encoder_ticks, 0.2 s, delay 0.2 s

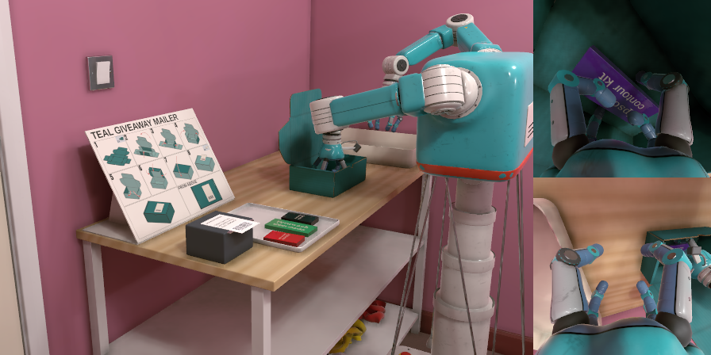R joints 106 83 -111 128 105 -50 13, 372 -258 163, 6 27 -96, 73 65 23, 70, tips 0 -41 123, 41 0 123, 0 42 123, -41 0 123. L joints 76 11 -77 70 75 -82 71, 455 -21 15, 0 1 -100, -100 3 0, 67, tips 0 33 122, 19 0 91, 0 -47 122, -20 0 91. Torso joints 436. Base. Camera -304 1642 535, 50 -82 -27, -86 -52 0
3250,2992,789,3507,3238,1475,2198,70,0,-41,123,41,0,123,0,42,123,-41,0,123,2916,2176,1173,2840,2905,1113,2855,67,0,33,122,19,0,91,0,-47,122,-20,0,91,436,0,0,2048

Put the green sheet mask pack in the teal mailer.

3250,2992,789,3507,3238,1475,2198,70,0,-41,123,42,0,123,0,42,123,-41,0,123,2924,2181,1181,2848,2911,1102,2858,71,0,37,123,20,0,91,0,-47,122,-20,0,91,436,0,0,2048
